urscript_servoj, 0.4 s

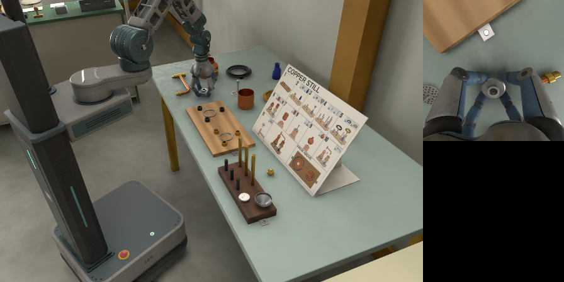R joints 26 -32 45 112 0 23 -74, 565 -38 739, 0 0 -100, 17 99 0, 42, tips 0 -31 157, 30 0 157, 0 30 157, -30 0 157. Torso joints 578. Base. Camera -407 -1116 1534, 54 59 -60, 71 -70 -4
servoj([0.4602, -0.5660, 0.7872, 1.9478, 0.0055, 0.4054, -1.2951])
rq_move(189)
set_thumb([0.000, -0.031, 0.157])
set_index([0.030, 0.000, 0.157])
set_middle([0.000, 0.030, 0.157])
set_ring([-0.030, 0.000, 0.157])
set_torso([0.578])
set_base([0.000, 0.000, 0.0000])

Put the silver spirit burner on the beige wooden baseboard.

servoj([0.5112, -0.5766, 0.6373, 2.0440, 0.0051, 0.4589, -1.3355])
rq_move(212)
set_thumb([0.000, -0.016, 0.151])
set_index([0.006, 0.000, 0.146])
set_middle([0.000, 0.006, 0.146])
set_ring([-0.006, 0.000, 0.146])
